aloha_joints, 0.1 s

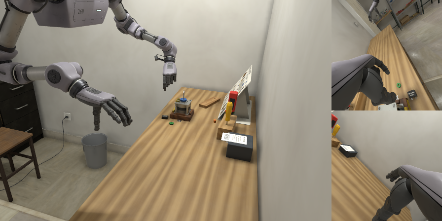R joints -40 8 138 0 -40 0, 322 -291 287, 35 -8 -93, 93 13 34, 96, tips 15 -12 123, 26 105 124, 5 106 125, -16 106 122, -40 102 103. L joints -28 56 115 83 -57 -69, 298 367 204, 5 0 -100, -25 97 -1, 33, tips 15 -13 124, 23 -79 126, 5 -44 74, -11 -40 66, -27 -38 60. Torso joints 698. Base. Camera 698 -911 658, -27 87 -41, 95 31 3
[-0.482, 0.977, 2.015, 1.446, -0.992, -1.196, 0.35, 0.015, -0.013, 0.124, 0.023, -0.079, 0.126, 0.005, -0.044, 0.074, -0.011, -0.040, 0.066, -0.027, -0.038, 0.060, -0.699, 0.148, 2.401, 0.000, -0.706, -0.003, 1.00, 0.015, -0.012, 0.123, 0.026, 0.105, 0.124, 0.005, 0.106, 0.125, -0.016, 0.106, 0.122, -0.040, 0.102, 0.103, 0.698, 0.000, 0.000, 0.000]

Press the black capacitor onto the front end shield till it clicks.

[-0.459, 0.932, 1.984, 1.435, -1.046, -1.255, 0.35, 0.015, -0.013, 0.125, 0.023, -0.080, 0.126, 0.005, -0.044, 0.075, -0.011, -0.040, 0.067, -0.027, -0.038, 0.060, -0.698, 0.146, 2.401, 0.000, -0.706, -0.005, 1.00, 0.015, -0.012, 0.123, 0.026, 0.105, 0.124, 0.005, 0.106, 0.125, -0.016, 0.106, 0.122, -0.040, 0.102, 0.103, 0.698, 0.000, 0.000, 0.000]
